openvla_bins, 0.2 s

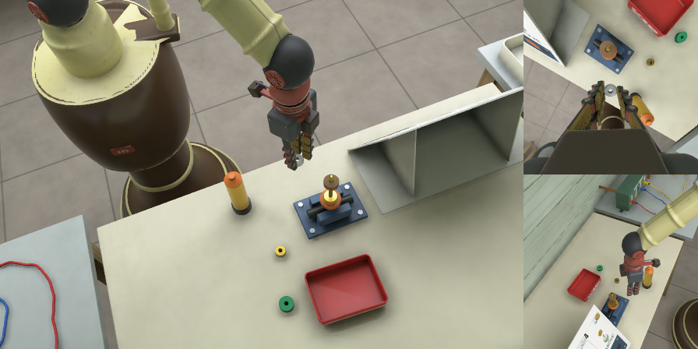R 73 -39 948, 12 49 86, -56 75 -35, 25. Camera 995, -11 -49 -87

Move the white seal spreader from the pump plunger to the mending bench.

118 137 162 128 128 128 41
